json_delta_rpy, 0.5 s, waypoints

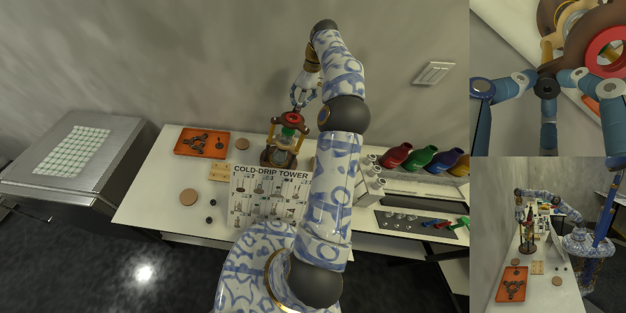R 651 -16 322, 0 0 -100, -28 96 0, 23, tips 0 -20 146, 16 9 146, -16 11 146. Base. Head 8 53. Camera 14 162 775, 59 8 -80, 14 -99 0

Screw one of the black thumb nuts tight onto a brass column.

{"arm": {"position": {"x": 0.4, "y": -0.8, "z": 0.4}, "rotation": {"roll": 0.0, "pitch": 0.0, "yaw": -63.7}, "grip": 0.05, "thumb": {"thumb_x": 0.0, "thumb_y": 15.7, "thumb_z": -7.6}, "index": {"index_x": -20.0, "index_y": -11.6, "index_z": -12.7}, "middle": {"middle_x": 18.7, "middle_y": -15.1, "middle_z": -12.2}}, "base": {"forward": 0.0, "left": -0.1, "turn_left": 0.0}}
